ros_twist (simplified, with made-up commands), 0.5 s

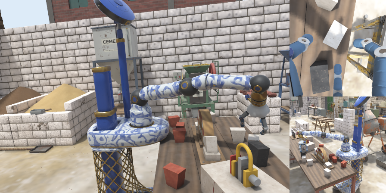R 662 -219 153, 14 44 -89, 95 -33 -1, 82, tips 0 -61 147, 37 22 147, -37 22 147. Base. Camera 276 -1220 524, -14 97 -19, 99 13 -8

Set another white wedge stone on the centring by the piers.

twist: {linear: {x: 0.021, y: 0.019, z: -0.054}, angular: {x: -0.02, y: 0.00, z: -0.03}}
gripper: {position: 0.082}
thumb: {thumb_x: 0.000, thumb_y: 0.000, thumb_z: 0.000}
index: {index_x: 0.000, index_y: 0.000, index_z: 0.000}
middle: {middle_x: 0.000, middle_y: 0.000, middle_z: 0.000}
cmd_vel: {linear: {x: 0.000, y: 0.000}, angular: {z: 0.000}}
